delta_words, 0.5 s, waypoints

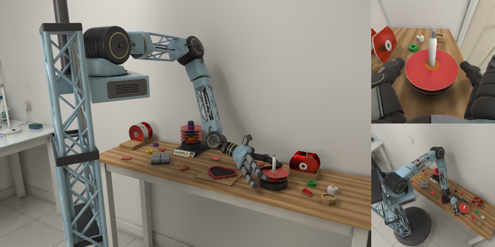R 342 537 1227, 77 30 -56, -59 1 -81, 127, tips 0 -77 175, 30 123 159, 0 73 178, -30 124 157. Camera 1403, -1 25 97, 100 3 0

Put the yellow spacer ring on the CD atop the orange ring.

R left 42 up 18 away 32 tipaway 1 ccw 2 tipleft 1 close 12t500508501i500502498m500494500r500500500
